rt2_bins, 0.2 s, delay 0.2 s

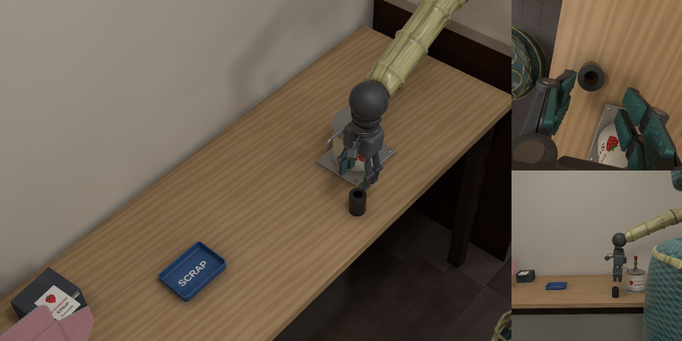R 653 7 124, 5 5 -100, 94 -34 3, 59. Base. Camera 271 1220 1502, 33 -60 -73, -91 -41 -7

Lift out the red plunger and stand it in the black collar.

0 131 115 152 139 116 103 120 128 128 128
